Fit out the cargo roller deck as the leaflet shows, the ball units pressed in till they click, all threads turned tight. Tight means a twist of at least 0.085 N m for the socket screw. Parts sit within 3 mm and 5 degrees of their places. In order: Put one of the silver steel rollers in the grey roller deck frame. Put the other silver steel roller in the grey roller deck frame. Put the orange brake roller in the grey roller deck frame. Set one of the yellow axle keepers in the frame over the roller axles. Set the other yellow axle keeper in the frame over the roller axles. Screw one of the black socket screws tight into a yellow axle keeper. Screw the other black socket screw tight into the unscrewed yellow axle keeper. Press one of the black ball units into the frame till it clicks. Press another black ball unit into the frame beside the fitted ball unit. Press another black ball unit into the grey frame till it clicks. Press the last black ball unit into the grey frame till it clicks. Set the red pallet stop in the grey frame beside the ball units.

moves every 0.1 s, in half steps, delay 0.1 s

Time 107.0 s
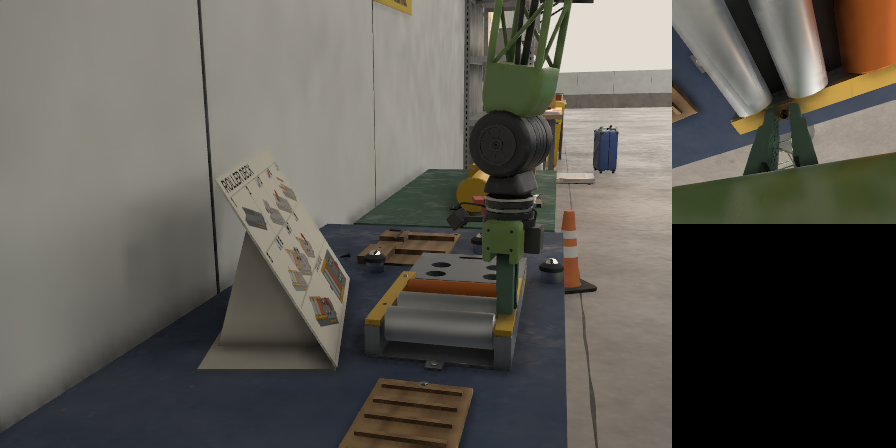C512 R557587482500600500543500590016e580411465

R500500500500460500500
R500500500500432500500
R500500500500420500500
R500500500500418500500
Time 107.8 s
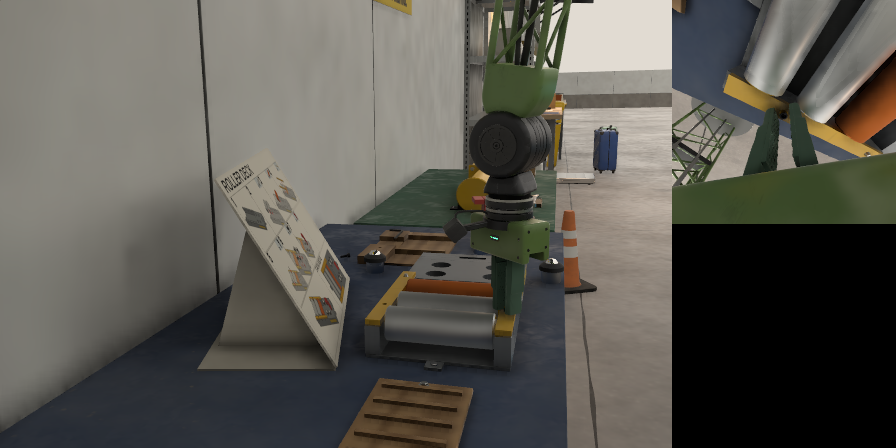C512 R557587482500600500448500585016e580411465

R500500500500418500500
R500500500500418500500
R500500500500418500500
R500500500500420500500
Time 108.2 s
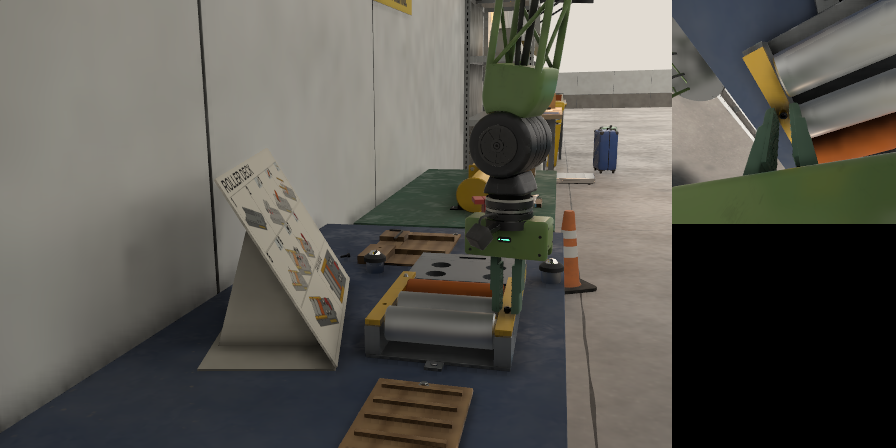C512 R558587482500600500408500539016e580411465

R500500500500420500500
R500500500500418500500
R500500500500418500500
R500500500500420500500
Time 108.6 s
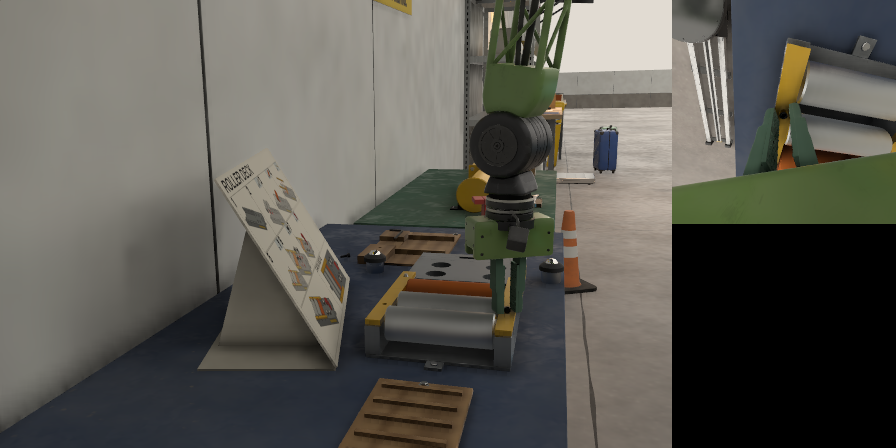C512 R558587482500600500403500478016e580411465

R500500500500422500500
R500500500500422500500
R500500500500422500500
R500500500500422500500
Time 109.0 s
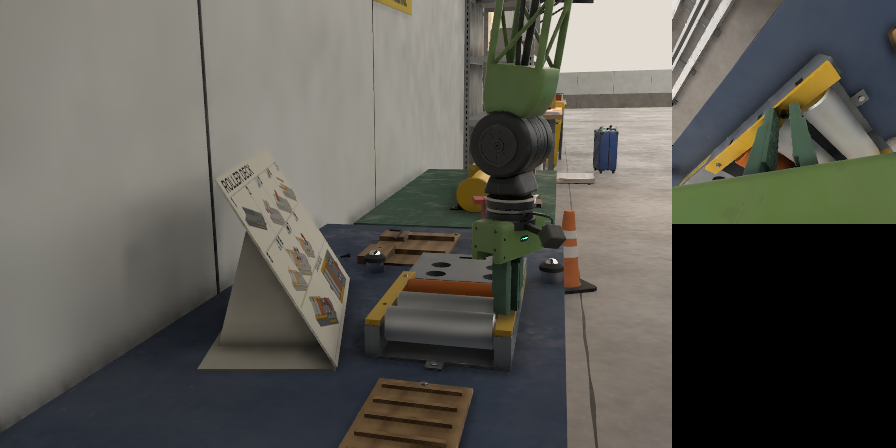C512 R558587482500600500433500426016e580411465

R500500500500422500500
R500500500500422500500
R500500500500422500500
R500500500500422500500
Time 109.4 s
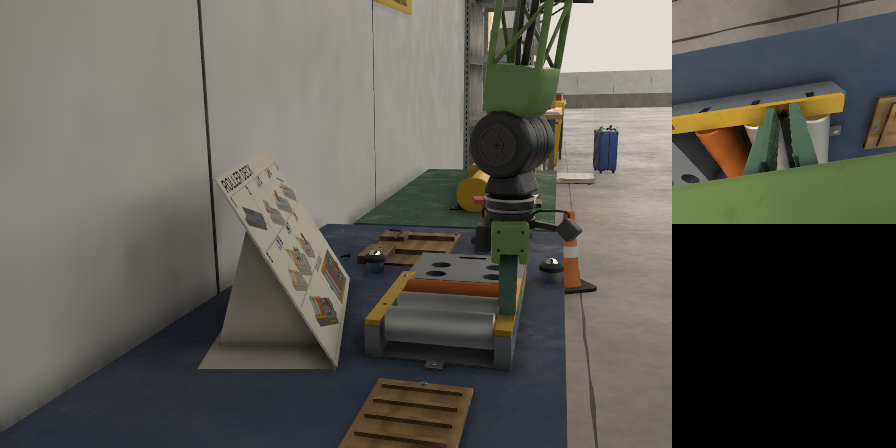C512 R558587482500600500493500400016e580411465

R500500500500422500500
R500500500500422500500
R500500500500422500500
R500500500500422500500
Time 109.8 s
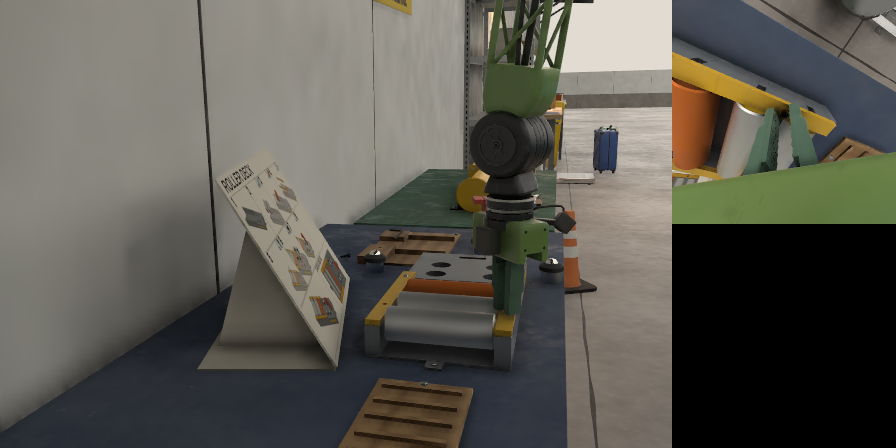C512 R558587482500600500551500414016e580411465

R500500500500422500500
R500500500500422500500
R500500500500422500500
R500500500500422500500
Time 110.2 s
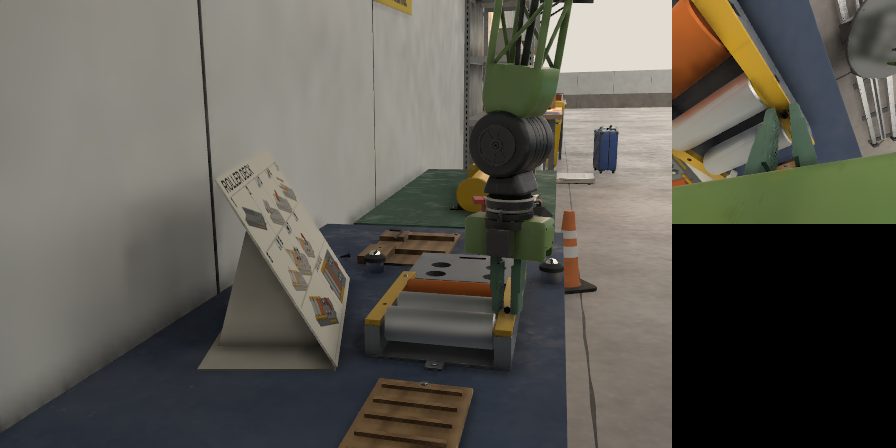C512 R558587482500600500587500451016e580411465

R500500500500422500500
R500500500500422500500
R500500500500422500500
R500500500500422500500
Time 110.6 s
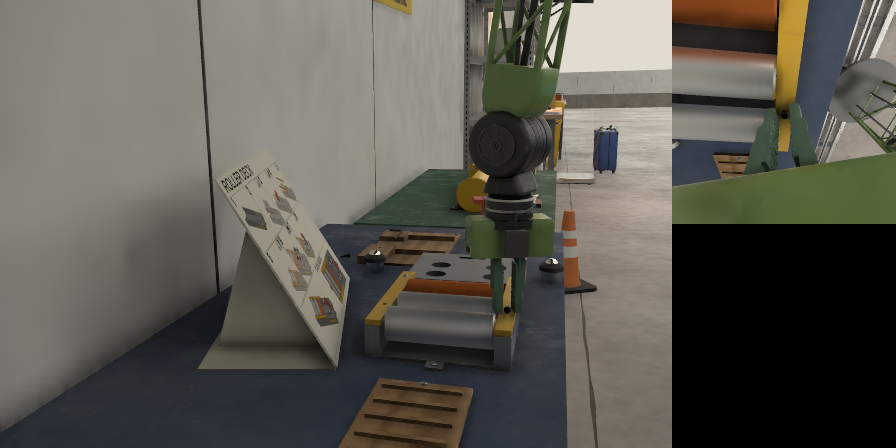C512 R558587482500600500600500509016e580411465

R500500500500420500500
R500500500500424500500
R500500500500450500500
hold
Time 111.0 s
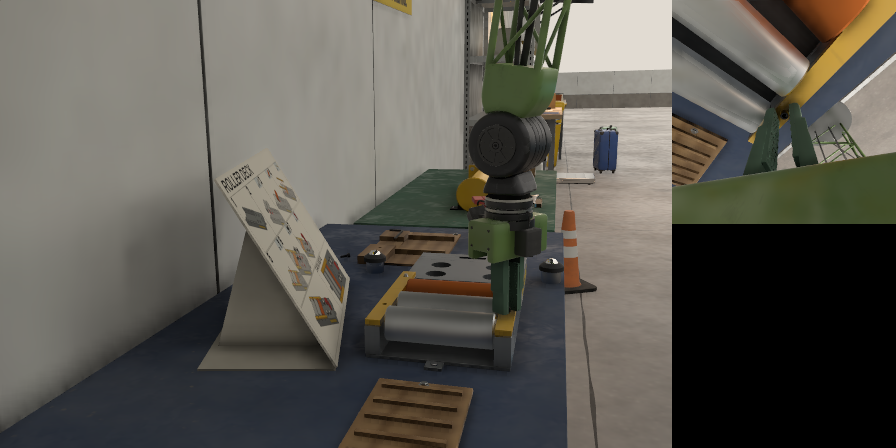C512 R558587482500600500579500561016e580411465

hold
R500500500500500500492
hold
hold
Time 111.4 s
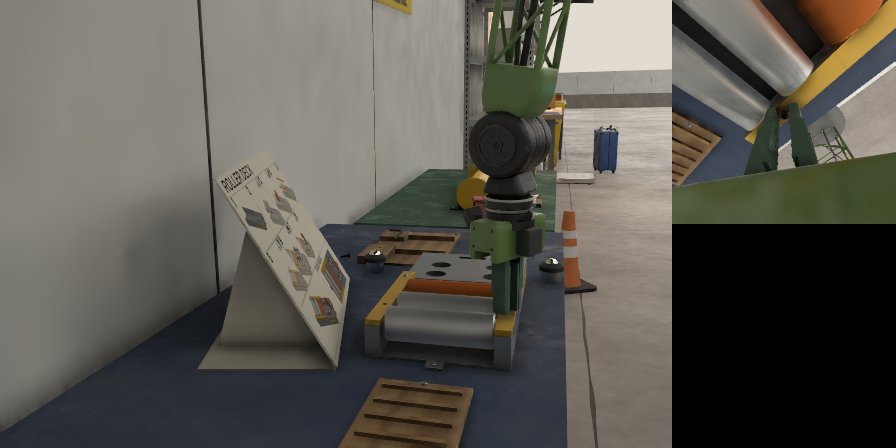C512 R558587482500600500577500564011e580411465

hold
R500500500500504500500
R500500500500532500497
R500500500500564500500
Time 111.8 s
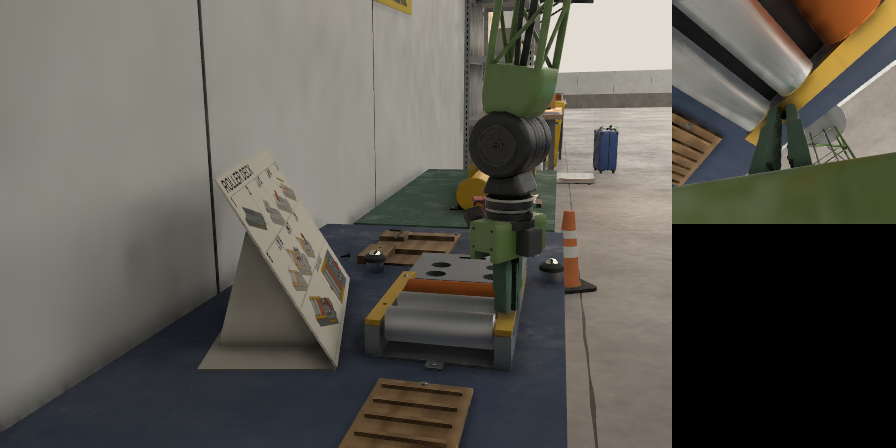C512 R558587482500600500579500561009e580411465

R500500500501578501500
R499500499501580501500
R499500499500580500500
R499500499500580500500
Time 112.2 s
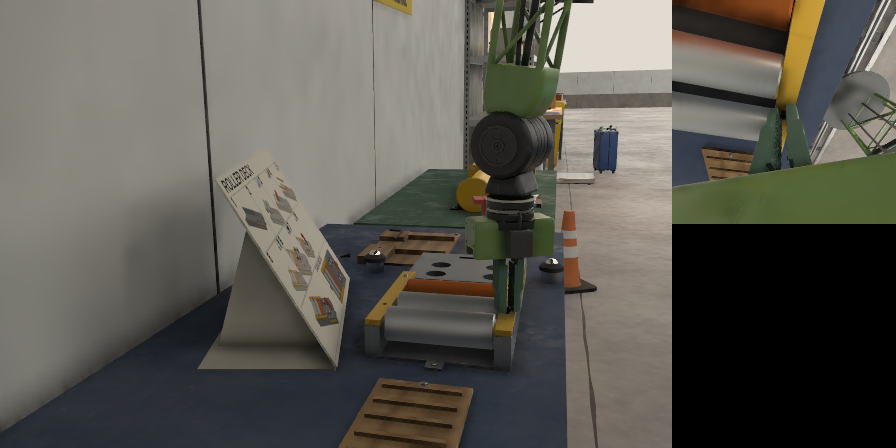C512 R558587482500600500600500506009e580411465

R499500499500580500500
R499500499499580501500
R499500499499580501500
R499500499500580500500
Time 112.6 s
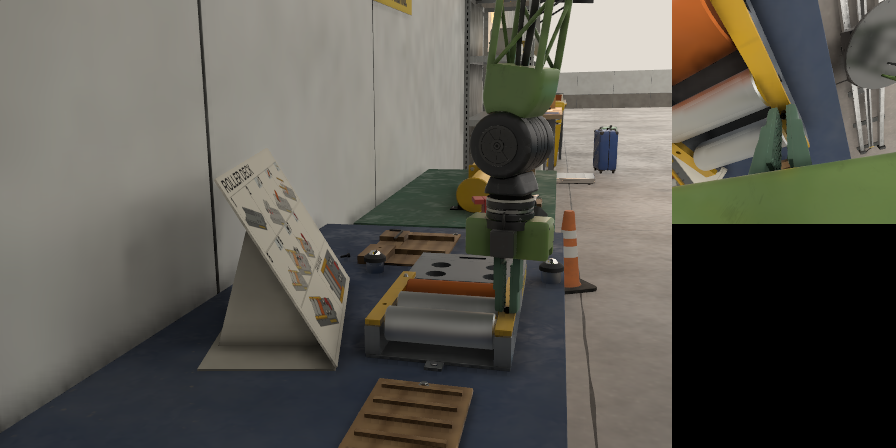C512 R558587482500600500585500447009e580411465

R499500499500580500500
R499500499500578500500
R497500500500576500500
R497500500500578500500
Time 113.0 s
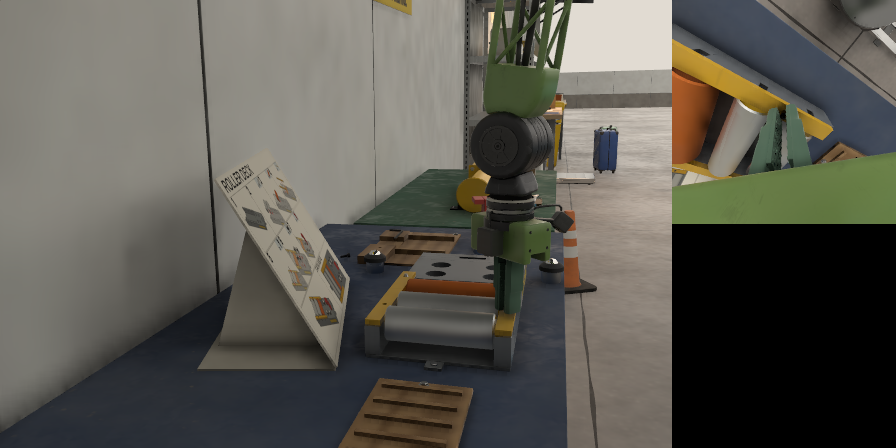C512 R558587482500600500540500408009e580411465

R497500500500580500500
R497500500500580500500
R497500500501580501500
R497500500501580501500
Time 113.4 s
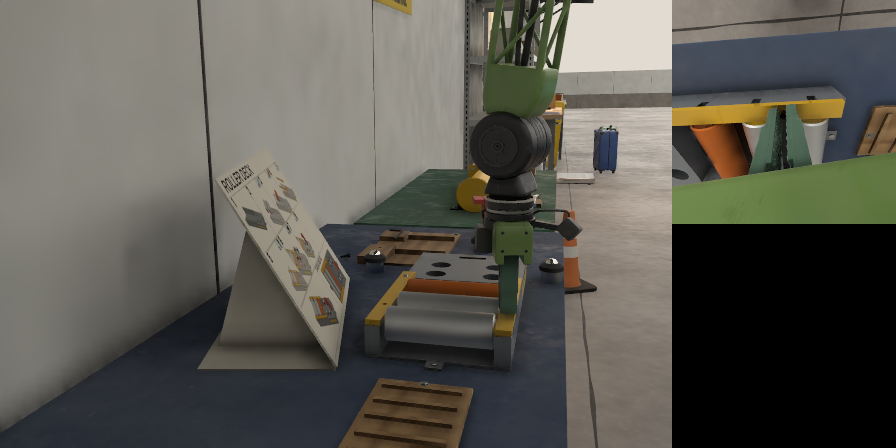C512 R558587481500600501473501404009e580411465

R497500500499580501500
R497500500499580501500
R499500501500580500500
R499500501500580500500
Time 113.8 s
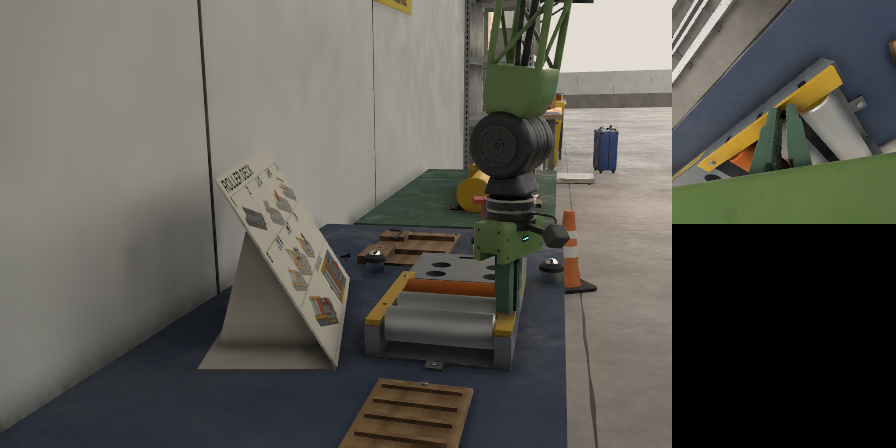C512 R558587481500600500427500432009e580411465

R499500501501580501500
R499500501501580501500
R499500501500580500500
R499500501500580500500
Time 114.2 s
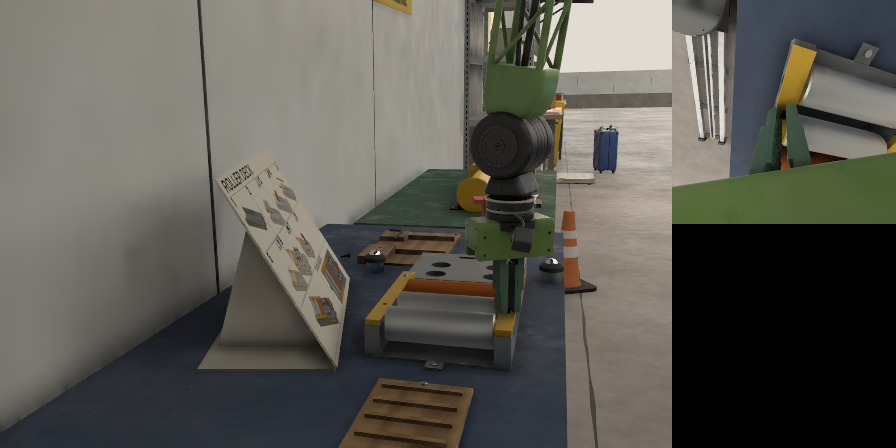C512 R558587481500600500401500486009e580411465

R499500501500580500500
R499500501500580500500
R499500501500580500500
R499500501500580500500
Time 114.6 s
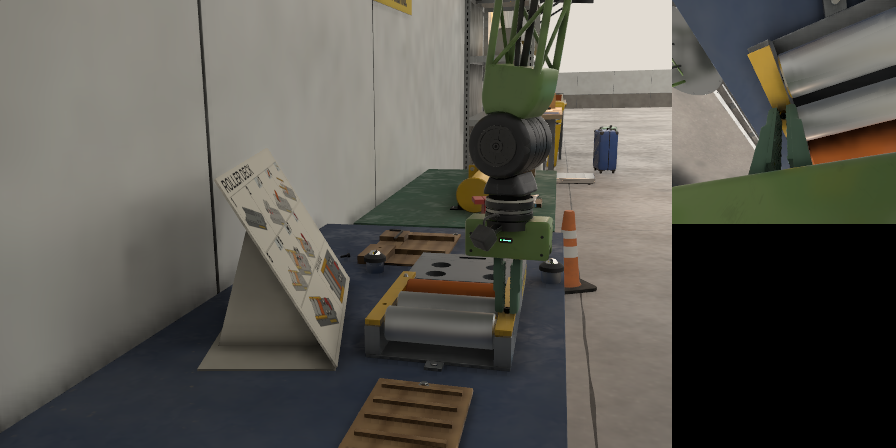C512 R558587481500600500411500546009e580412465

R500500500500580500500
R500500500500580500500
R500500500500580500500
R500500500501580499500
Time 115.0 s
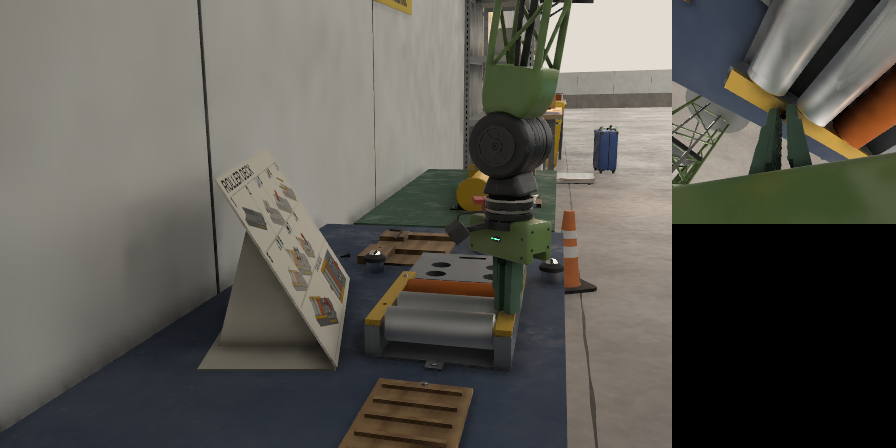C512 R558587481500600499454501589009e580412465

R500500500501580499500
R500500500500582500500
R500500500500582500500
R500500500500574500500
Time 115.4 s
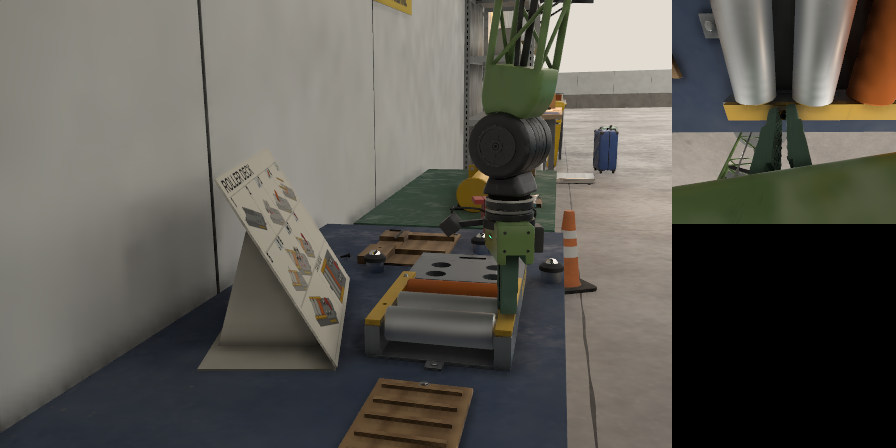C512 R558587481500600500514500599009e580412465

R500500500500546500500
hold
hold
hold
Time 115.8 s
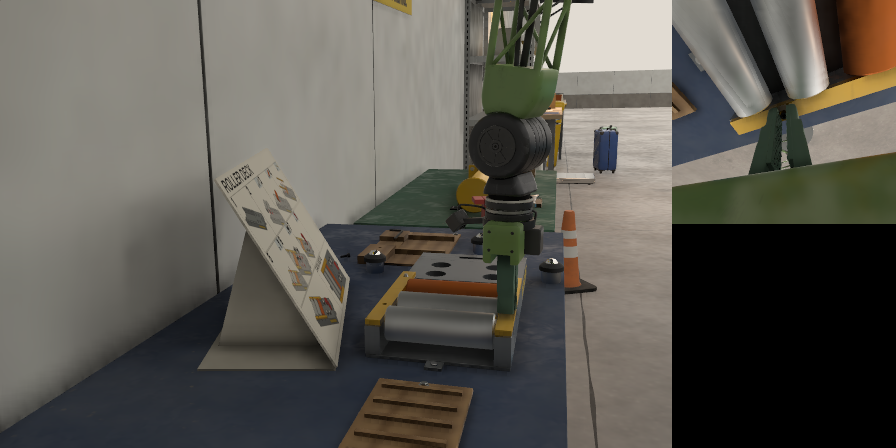C512 R558587482500600500541500591009e580412465

hold
hold
R500502500
hold
hold
R500500500
hold
hold
hold
R500500500500500500507
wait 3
